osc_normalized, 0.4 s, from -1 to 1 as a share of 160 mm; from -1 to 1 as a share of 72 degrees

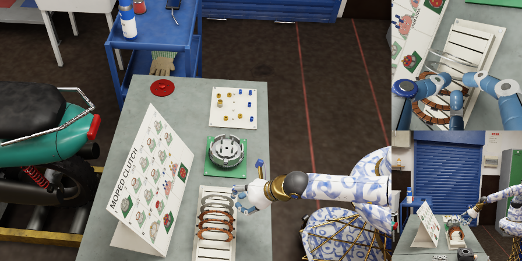R 623 20 143, 49 -37 -79, -71 35 -61, 18, tips 0 -17 147, 15 9 146, -15 8 146. Base. Camera 835 617 1212, -9 -64 -76, -99 15 -1

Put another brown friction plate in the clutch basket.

[0.152, 0.361, 0.071, 0.209, -0.012, -0.085, 0.74, 0.000, 0.000, 0.000, 0.000, 0.000, 0.000, 0.000, 0.000, 0.000, 0.000, 0.000, 0.000]
